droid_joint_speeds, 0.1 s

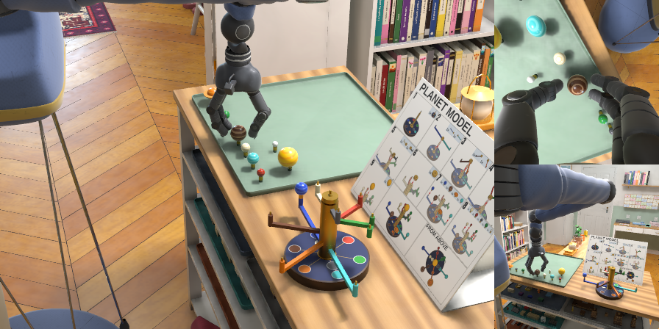R joints 92 13 -114 115 -68 -8 40, 565 52 55, 0 -1 -100, -87 50 0, 48, tips 0 -36 177, 15 34 178, -15 34 178. Torso joints 769. Base. Camera 273 -1669 1047, 15 83 -53, 98 -18 -1

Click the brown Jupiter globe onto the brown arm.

[0.00, 0.00, 0.00, 0.00, 0.00, 0.00, 0.00, 0.70, 0.000, 0.030, 0.000, 0.000, -0.020, -0.008, 0.000, -0.024, 0.000, 0.000, 0.000, 0.000, 0.00]
